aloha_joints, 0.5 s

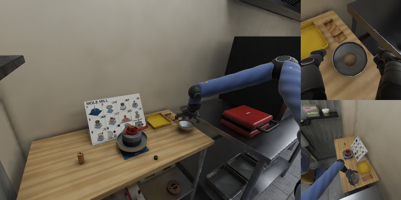R joints 125 49 -136 116 -72 -28 -79, 810 -479 112, 51 -41 -76, -63 -78 0, 146, tips 0 -85 177, 15 83 178, -15 83 178. Torso joints 623. Base. Camera 147 287 666, 78 -49 -39, -51 -86 5
[2.182, 0.849, -2.375, 2.018, -1.250, -0.492, -1.385, 0.96, 0.000, -0.085, 0.177, 0.015, 0.083, 0.178, -0.015, 0.083, 0.178, 0.623, 0.000, 0.000, 0.000]

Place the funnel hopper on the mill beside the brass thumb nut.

[2.157, 0.859, -2.357, 2.018, -1.255, -0.515, -1.382, 0.95, 0.000, -0.085, 0.177, 0.015, 0.083, 0.178, -0.015, 0.084, 0.179, 0.624, 0.000, 0.000, 0.000]
